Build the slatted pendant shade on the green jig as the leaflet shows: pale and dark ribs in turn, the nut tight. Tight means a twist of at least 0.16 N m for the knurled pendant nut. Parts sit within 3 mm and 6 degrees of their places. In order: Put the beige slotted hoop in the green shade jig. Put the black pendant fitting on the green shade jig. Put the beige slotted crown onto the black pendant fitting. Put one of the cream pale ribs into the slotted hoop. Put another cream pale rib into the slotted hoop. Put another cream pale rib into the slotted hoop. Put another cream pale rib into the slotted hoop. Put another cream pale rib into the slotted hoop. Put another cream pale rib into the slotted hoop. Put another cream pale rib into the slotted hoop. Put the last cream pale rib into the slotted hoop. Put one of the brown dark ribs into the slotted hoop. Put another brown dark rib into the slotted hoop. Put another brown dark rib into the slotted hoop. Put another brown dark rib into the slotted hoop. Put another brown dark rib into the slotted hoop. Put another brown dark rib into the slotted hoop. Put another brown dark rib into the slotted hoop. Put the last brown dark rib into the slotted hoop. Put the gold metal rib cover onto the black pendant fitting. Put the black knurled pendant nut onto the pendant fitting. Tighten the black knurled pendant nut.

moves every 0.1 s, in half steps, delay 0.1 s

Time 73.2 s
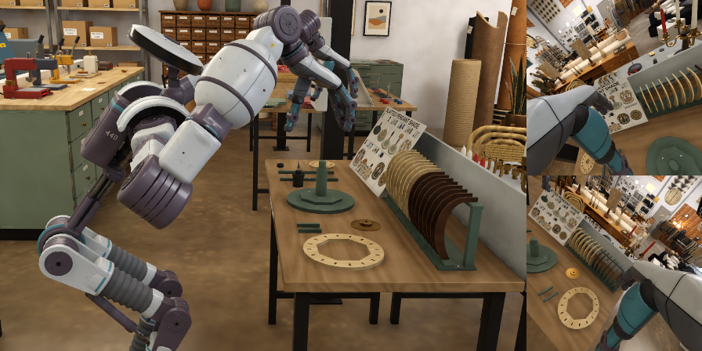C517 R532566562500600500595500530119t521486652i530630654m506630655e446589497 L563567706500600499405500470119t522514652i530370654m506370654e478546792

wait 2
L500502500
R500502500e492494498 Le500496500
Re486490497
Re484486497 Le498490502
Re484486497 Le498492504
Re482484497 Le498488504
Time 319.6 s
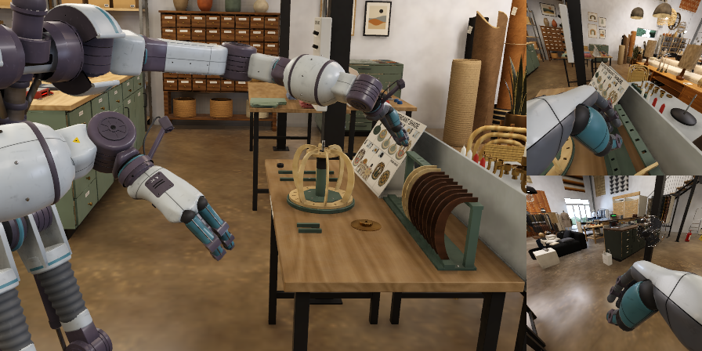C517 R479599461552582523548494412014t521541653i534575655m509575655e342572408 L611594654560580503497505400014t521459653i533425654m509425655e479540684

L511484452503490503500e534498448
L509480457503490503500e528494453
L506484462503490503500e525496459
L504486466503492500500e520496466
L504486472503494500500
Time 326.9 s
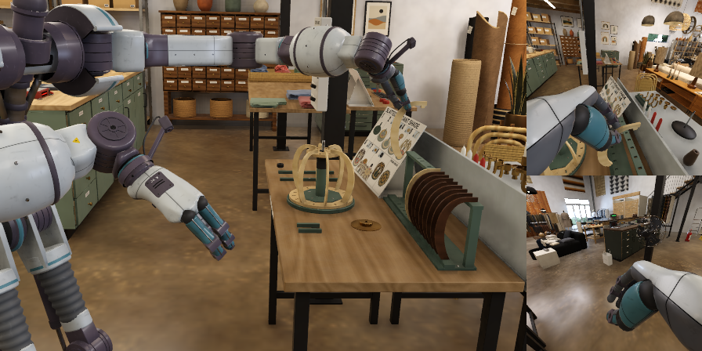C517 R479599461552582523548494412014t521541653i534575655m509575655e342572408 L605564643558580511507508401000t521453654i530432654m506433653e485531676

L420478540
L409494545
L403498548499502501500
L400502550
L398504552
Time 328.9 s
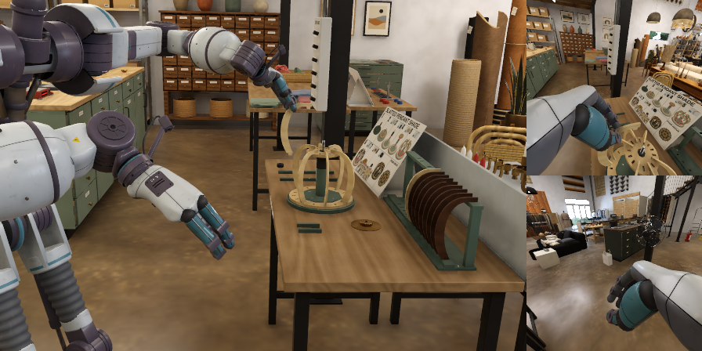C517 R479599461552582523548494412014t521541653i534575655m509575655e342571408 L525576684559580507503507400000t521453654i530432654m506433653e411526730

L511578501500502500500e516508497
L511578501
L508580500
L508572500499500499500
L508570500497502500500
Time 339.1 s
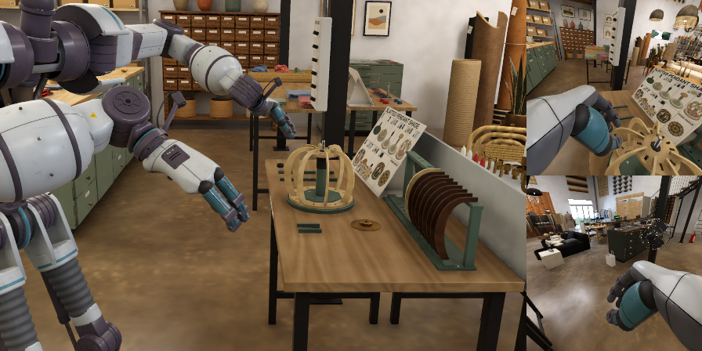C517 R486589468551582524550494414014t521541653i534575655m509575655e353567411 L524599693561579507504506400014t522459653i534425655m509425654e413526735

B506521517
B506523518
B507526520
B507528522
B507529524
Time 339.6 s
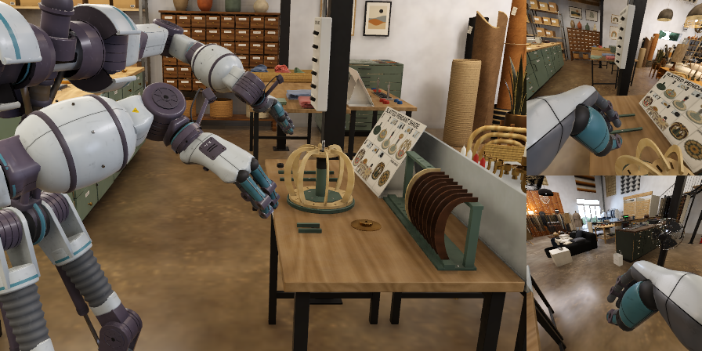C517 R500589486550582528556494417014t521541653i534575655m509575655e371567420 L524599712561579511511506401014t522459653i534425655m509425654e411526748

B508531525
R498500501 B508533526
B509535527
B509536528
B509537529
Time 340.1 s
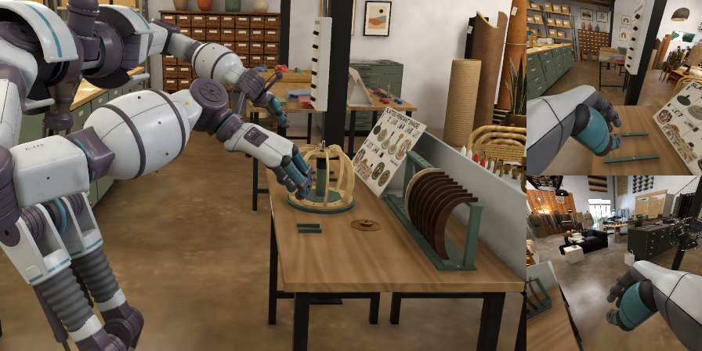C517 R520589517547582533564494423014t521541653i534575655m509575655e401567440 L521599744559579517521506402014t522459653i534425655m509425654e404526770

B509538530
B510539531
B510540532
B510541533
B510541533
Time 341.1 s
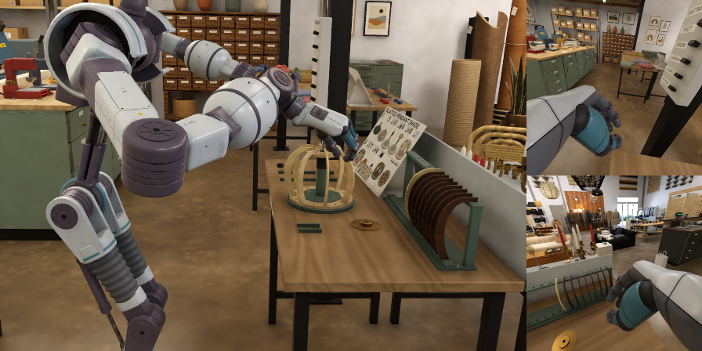C517 R553589589538582542579494440014t521541653i534575655m509575655e452567485 L503599812554579530542505409014t522459653i534425655m509425654e384526808

B510540532
B510539532
B510539531
B509538530
B509537529
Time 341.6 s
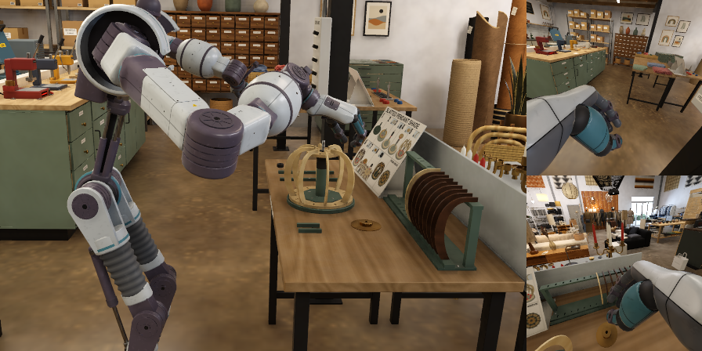C517 R564589634533582547586494450014t521541653i534575655m509575655e479567520 L486599847550579536553505416014t522459653i534425655m509425654e367526831

B509535528
B509534526
B508532525
B507530524
B507528523
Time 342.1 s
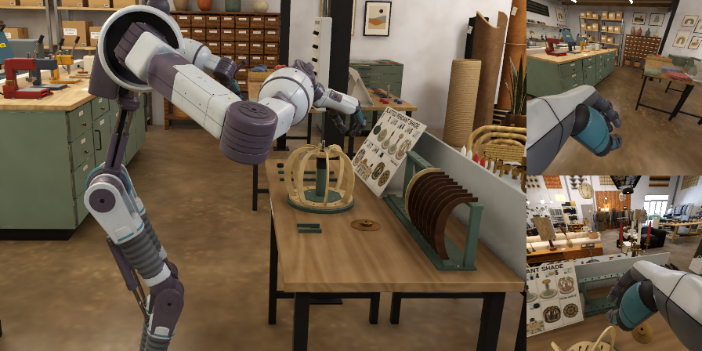C517 R569589669528582550591494459014t521541653i534575655m509575655e495568547 L470599874546579541561505421014t522459653i534425655m509425654e354526845

B507526521
B507525519
B506522517
B505520516
B504517514
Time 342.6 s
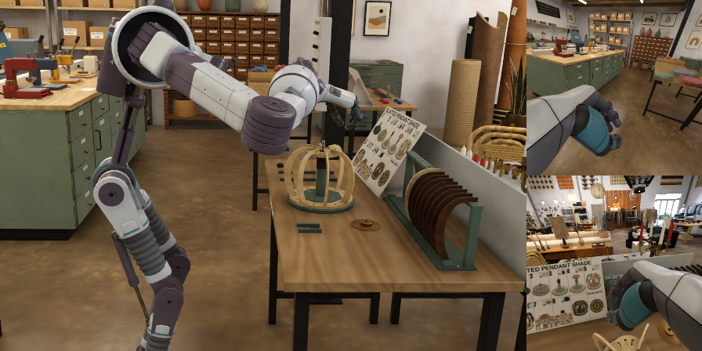C517 R570589694524582551594494466014t521541653i534575655m509575655e505568567 L457599892543579544567505426014t522459653i534425655m509425654e344526854

B504515512
B503513510
B503510508
B502507506
B502505504
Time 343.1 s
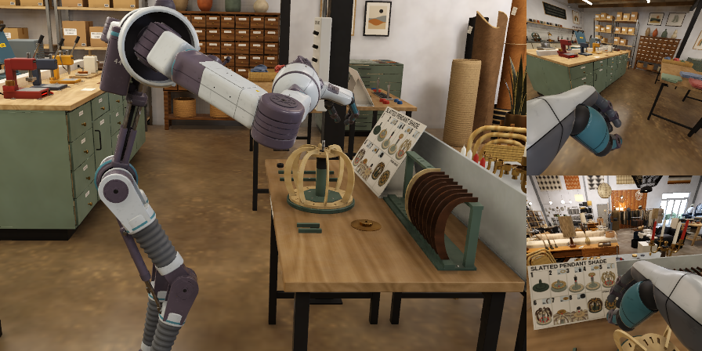C517 R570589708522582552595494469014t521541653i534575655m509575655e510568577 L449599901541579546570505428014t522459653i534425655m509425654e338526858

hold
hold
hold
hold
hold
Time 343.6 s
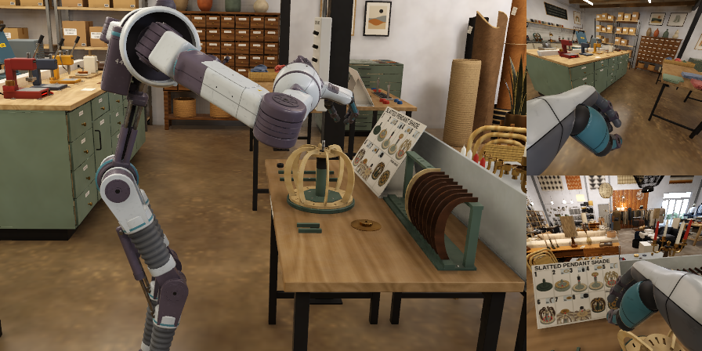C517 R570589710522582553595494470014t521541653i534575655m509575655e510567578 L448599902541579546570505429014t522459653i534425655m509425654e338526859

hold
R506504488500506500500
R517508470500514500500
R530514443500528500500
R540518421500538498500e484500484
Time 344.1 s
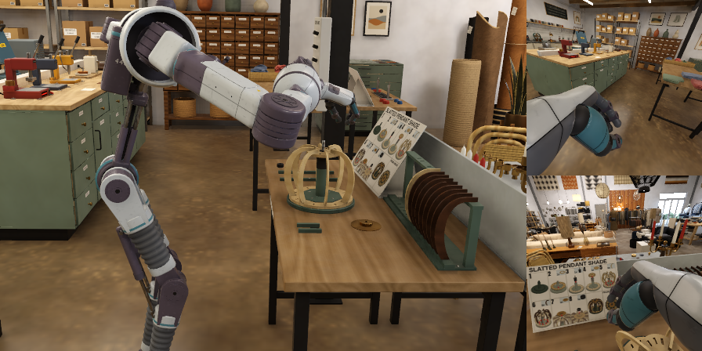C517 R572590707524582552594494465014t521541653i534575655m509575655e509568577 L448599902541579546570505429014t522459653i534425655m509425654e338526859

R546522411500544498500e486498484
R550522407498546498500e490502490
R552524407498548500500e492506494
R552524407498548500500e494506498
R552524407498548500500e498506502
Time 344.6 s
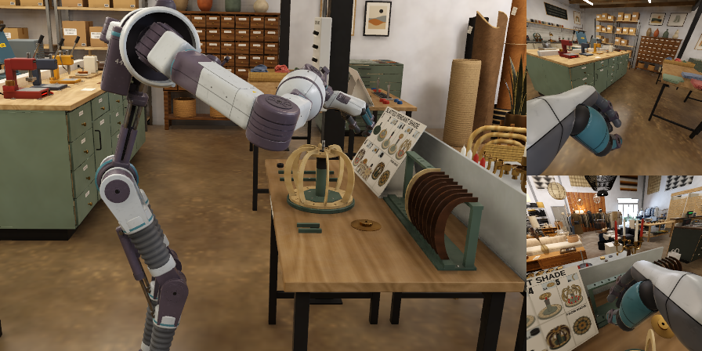C517 R585595684542582539574494433014t521541653i534575655m509575655e505568573 L448599902541579546570505429014t522459653i534425655m509425654e338526859

R552526407498548500500e502510506
R554524407498548498500e506512510
R554522407496548498500e508512514
R554524407496548500500e510512518
R554524409498548500500e513512520
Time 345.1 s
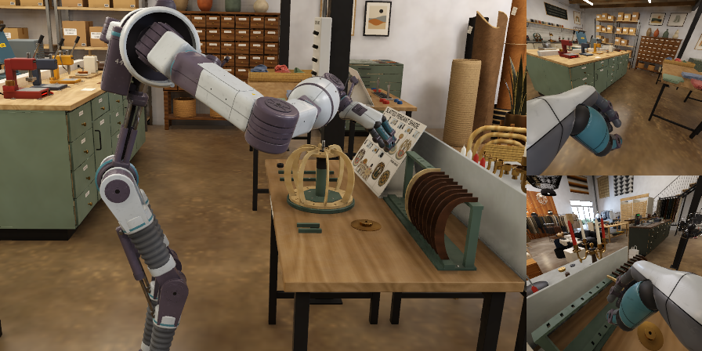C517 R599601658555582517539493408014t521541653i534575655m509575655e505570574 L448599902541579546570505429014t522459653i534425655m509425654e338526859

R552526411498546500500e515512522
R550522417498544500500e517512524
R540514437498534498500e515508522
R525512461498522500500
R511504480498512500500
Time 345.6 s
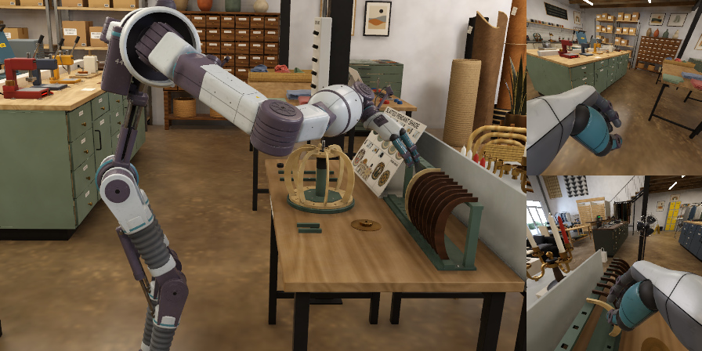C517 R613607635557582495502493400014t521541653i534575655m509575655e509573579 L448599902541579546570506429014t522459653i534425655m509425654e338526859

hold
hold
hold
hold
R502506498
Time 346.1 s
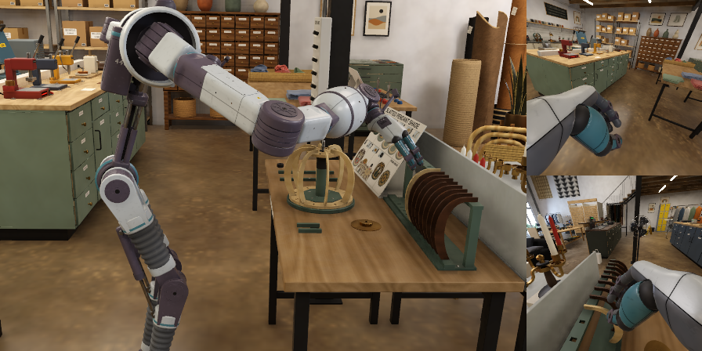C517 R614607633557582492497492400014t521541653i534575655m509575655e509573580 L448599902541579546570505429014t522459653i534425655m509425654e338526859

R506512498
R510520496498500498500
R512526494
R514530498
R514526502
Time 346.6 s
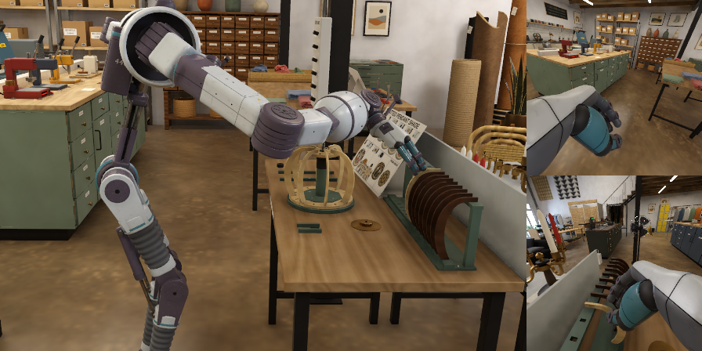C517 R616612632558581491497491400014t521541653i534575655m509575655e509575581 L448599902541579546570505429014t522459653i534425655m509425654e338526859

R512518504
R508510504
hold
R502506502m501501500
hold
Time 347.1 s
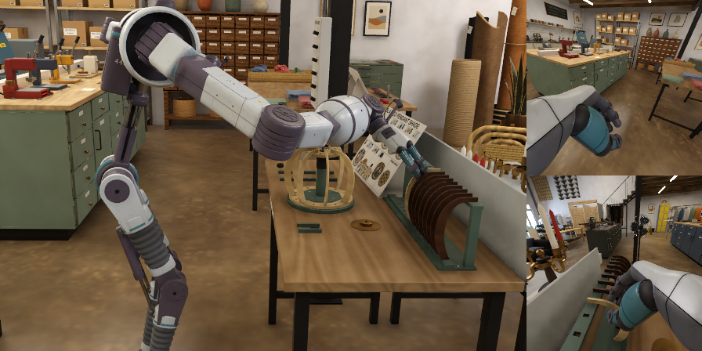C517 R618615633558581490497491400014t521541653i534575655m509575654e510577583 L448599902541579546570505429014t522459653i534425655m509425654e338526859

hold
Rt501506500i498497500m498501500
Rm498496500
Rt501507500i498497500
Rt501505499i498496499
Ri498495499
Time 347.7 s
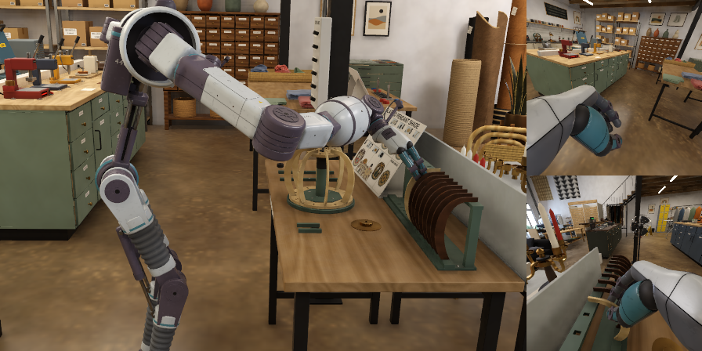C517 R618616633558581491497491400004t522548653i532572655m507572654e510577583 L448599902541579546570505429014t522459653i534425655m509425654e338526859

Rt500503499
Rt500505498i498496499
Rt500506498i499495499
Rt500508498
Rt500509497i500493498m500499500
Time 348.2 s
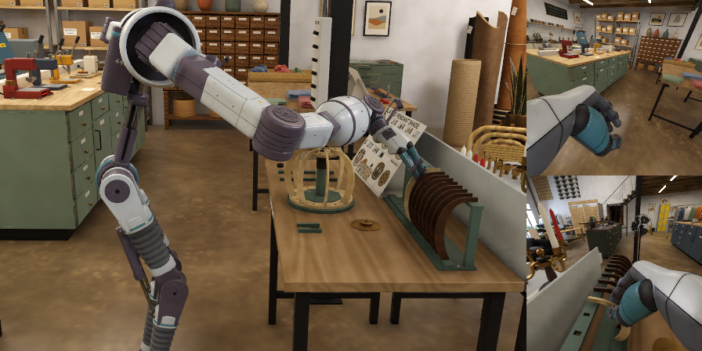C517 R618615633558581491497491400002t522549653i529571655m507572654e510577583 L448599902541579546570505429014t522459653i534425655m509425654e338526859

Rt500510497i501492497
hold
R500498500
R500496500
R500494500
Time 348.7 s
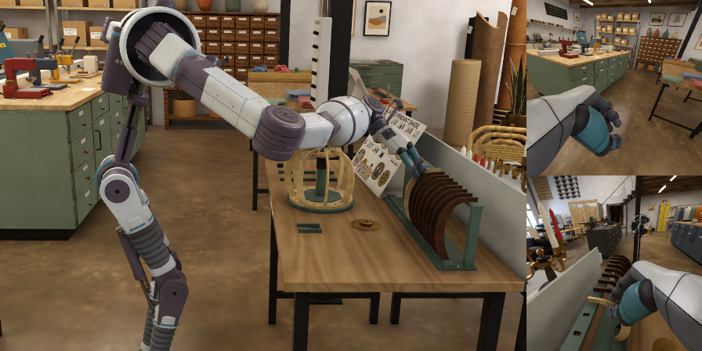C517 R618615633558581491497491400001t522550653i531571655m507572655e510577583 L448599902541579546570505429014t522459653i534425655m509425654e338526859

R500490502
R500484502
R500482500
R500482500e502488496
R500488500t499500499m500497499e502488498
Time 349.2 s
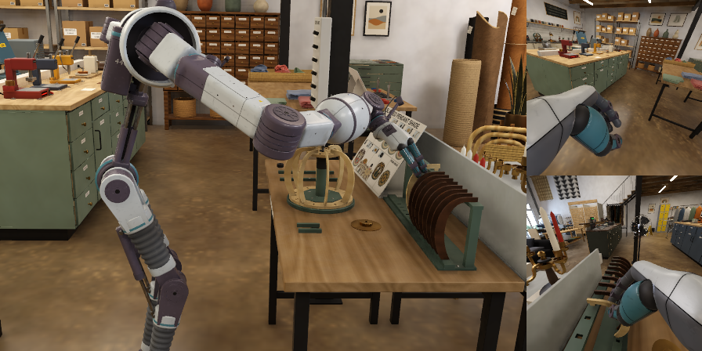C517 R618612633558581491497491400001t521550653i531570655m507573655e510576583 L448599902541579546570505429014t522459653i534425655m509425654e338526859

R500492500
R500498500t499502499m499497500
Rt500506499m499497500
hold
Ri500495498m500496499
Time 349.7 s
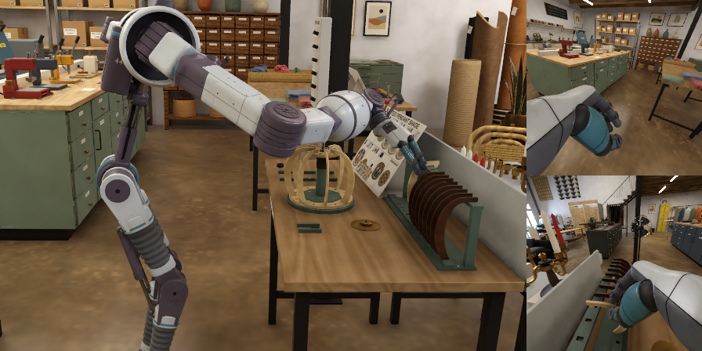C517 R618610633558581491497491400002t520547653i531567654m506571655e511574583 L448599902541579546570505429014t522459653i534425655m509425654e338526859

R496498500
R484492496504502500500
R468486493508504502500
R446476491512504504500
R430468492516502506500e469482453
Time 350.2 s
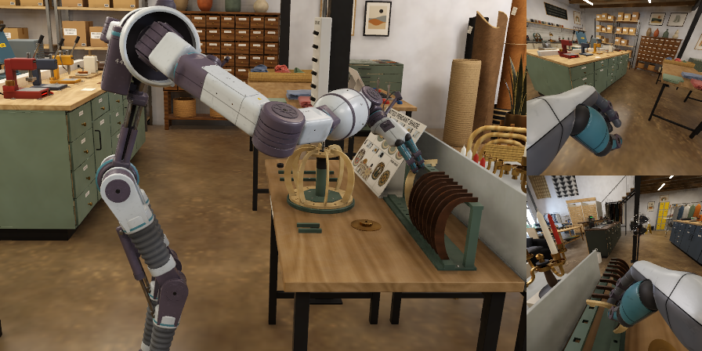C517 R614608632557582493495495400002t520547653i531567653m506570656e507574578 L448599902541579546570505429014t522459653i534425655m509425654e338526859

R432464500516492506500
R444468513514482506500
R461472527510468506500
R475472539504458504500
R485474550502448502500
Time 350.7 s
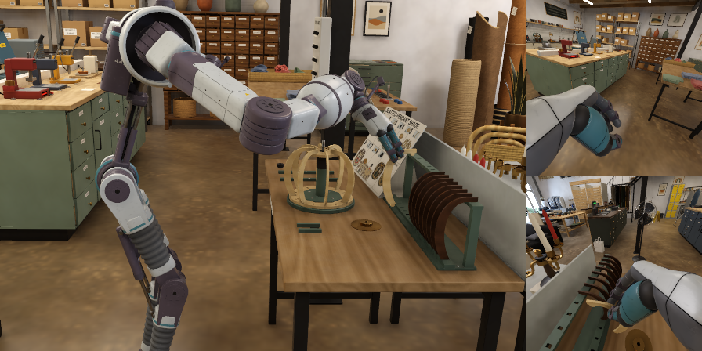C517 R599600636553584511511506401002t520547653i531567653m506570656e499567567 L448599902541579546570505429014t522459653i534425655m509425654e338526859

R491476556502442502500e477466465
R492476558502440500500e477464467
R494476558502440500500e479468471
R494474558502440500500e481470475
R494474558502440500500e483474478
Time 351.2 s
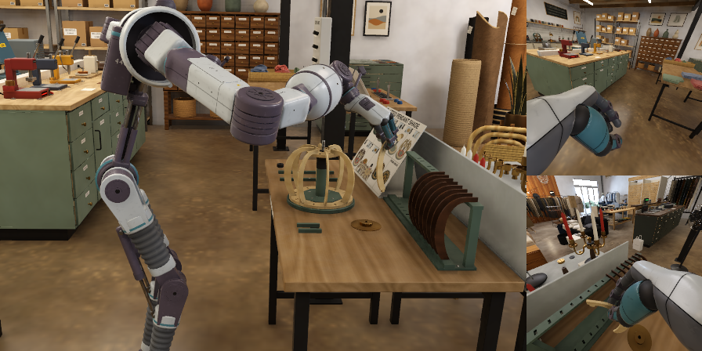C517 R596594652540585535558506419002t520547653i531567653m506570656e494560560 L448599902541579546570505429014t522459653i534425655m509425654e338526859

R496474558502440500500e486476482
R496476560502440500500e492480488
R496474560502440500500
R496476560502440500500
R496478560502440500500
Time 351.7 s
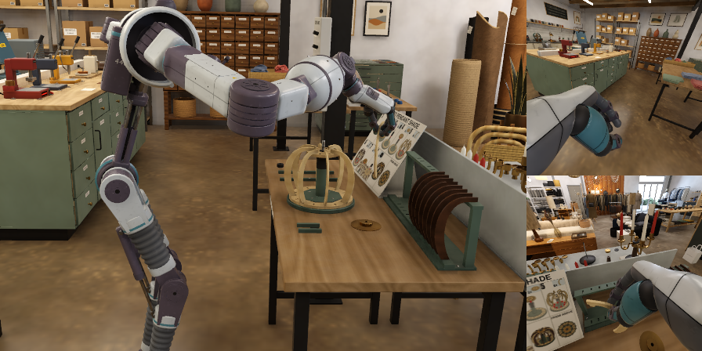C517 R594588667518585549589507455002t520547653i531567653m506570656e494556558 L448599902541579546570505429014t522459653i534425655m509425654e338526859

R496480558502440500500
R497486554504440500500
R495494546504440500500
R491504536502440500500
R489510530502440500500
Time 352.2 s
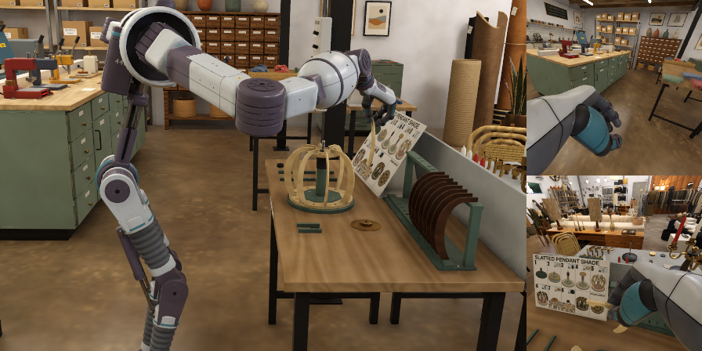C517 R590584682487585551599507513002t520547653i531567653m506570656e499557563 L448599902541579546570505429014t522459653i534425655m509425654e338526859

R487522522502440500500
R486532514502442500500e523518529
R486538508502442500500
R484540506502440500500
R480544503500440502500
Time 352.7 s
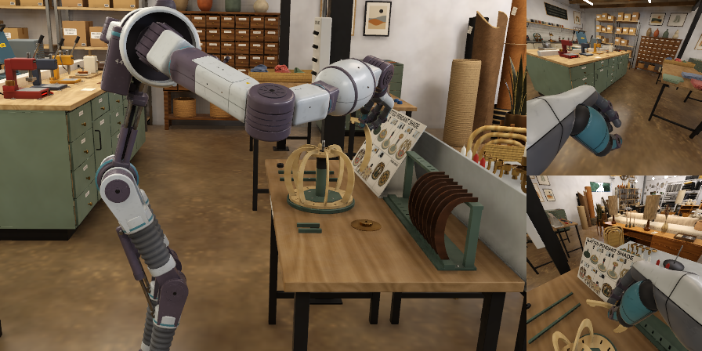C517 R586590686465585540582506557002t520547653i531567653m506570656e504561569 L448599902541579546570505429014t522459653i534425655m509425654e338526859

R480544503500440502500
R482542506500440502500
R480544507500442502500
R480540507500444502500
R480538505498446500500
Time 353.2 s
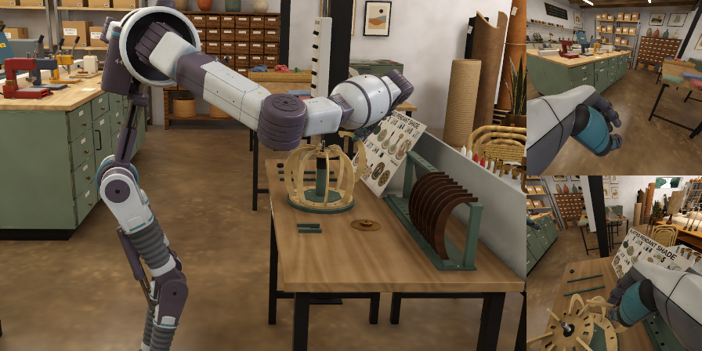C517 R580601686449585517541506591002t520547653i531567653m506570656e513570582 L448599902541579546570506429014t522459653i534425655m509425654e338526859

R486528504498460500500e529504545
R492518502498474502500
R496508500
R498504500500494500500
hold
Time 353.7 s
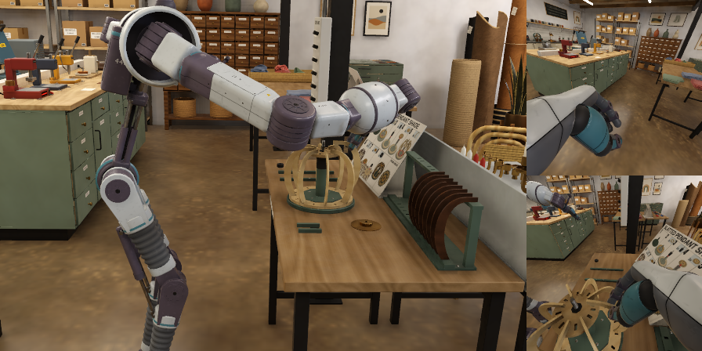C517 R577608686446584501511507599002t520547653i531567653m506570656e518572592 L448599902541579546570505429014t522459653i534425655m509425654e338526859

hold
hold
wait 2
R498504500
R498508500
R498512500
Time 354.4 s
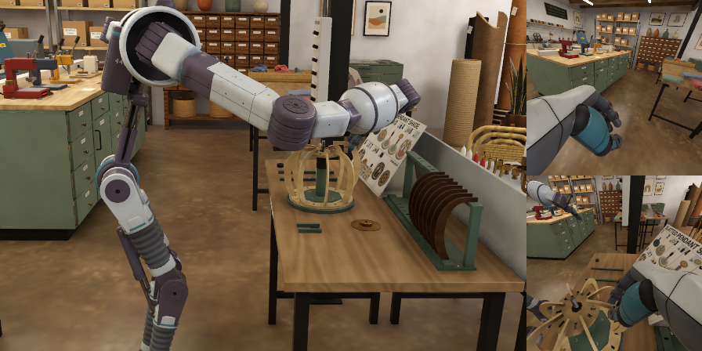C517 R576608686447584500510506599002t520547653i531567653m506570656e518572592 L448599902541579546570505429014t522459653i534425655m509425654e338526859

R498514500
R498510500
R500506500
hold
hold
